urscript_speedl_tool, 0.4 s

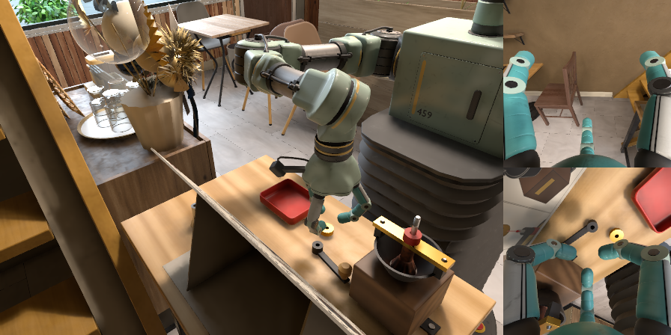R 111 444 455, 0 100 0, 62 0 79, 33, tips 0 -24 132, 21 12 133, -21 12 132. L 437 158 76, -74 7 -67, -63 -43 64, 142, tips 0 82 147, 71 -41 147, -71 -41 147. Base. Camera 540, -4 57 82, 100 7 0

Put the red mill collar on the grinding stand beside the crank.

speedl(in_tool([-0.107, -0.010, -0.203, 0.00, 0.00, 0.28]), a=5) # right
rq_move(195) # right
set_thumb([0.000, 0.000, 0.000]) # right
set_index([0.000, 0.000, 0.000]) # right
set_middle([0.000, 0.000, 0.000]) # right
speedl(in_tool([0.000, 0.000, 0.000, 0.00, 0.00, 0.00]), a=5) # left
rq_move(0) # left
set_thumb([0.000, 0.000, 0.000]) # left
set_index([0.000, 0.000, 0.000]) # left
set_middle([0.000, 0.000, 0.000]) # left
set_base([0.000, 0.000, 0.000])
